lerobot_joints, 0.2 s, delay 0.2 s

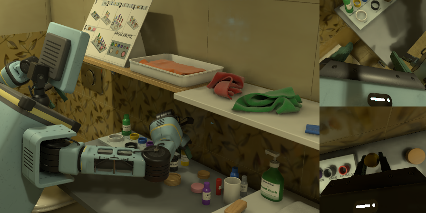R joints 119 47 -76 96 64 -79 49, 664 -264 46, 51 0 -86, 1 -100 0, 34. L joints 94 82 -14 139 119 -83 8, 354 257 206, 35 -51 -79, -82 -58 0, 110. Torso joints 264. Base. Camera -514 -1551 832, 60 74 -31, 78 -63 0
{"right_j1.pos": 119.1, "right_j2.pos": 46.7, "right_j3.pos": -76.5, "right_j4.pos": 96.4, "right_j5.pos": 63.7, "right_j6.pos": -78.8, "right_j7.pos": 48.6, "right_grip.pos": 31, "left_j1.pos": 94.4, "left_j2.pos": 82.4, "left_j3.pos": -14.2, "left_j4.pos": 139.4, "left_j5.pos": 119.0, "left_j6.pos": -82.8, "left_j7.pos": 8.2, "left_grip.pos": 100, "t1.pos": 264.3, "forward.pos": 0.0, "left.pos": 0.0, "turn_left.pos": 0.0}

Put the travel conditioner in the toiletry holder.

{"right_j1.pos": 120.7, "right_j2.pos": 46.1, "right_j3.pos": -75.4, "right_j4.pos": 96.0, "right_j5.pos": 65.0, "right_j6.pos": -80.8, "right_j7.pos": 48.0, "right_grip.pos": 26, "left_j1.pos": 94.4, "left_j2.pos": 82.5, "left_j3.pos": -14.1, "left_j4.pos": 139.4, "left_j5.pos": 119.1, "left_j6.pos": -82.7, "left_j7.pos": 8.1, "left_grip.pos": 100, "t1.pos": 264.3, "forward.pos": -0.1, "left.pos": 0.0, "turn_left.pos": 0.0}
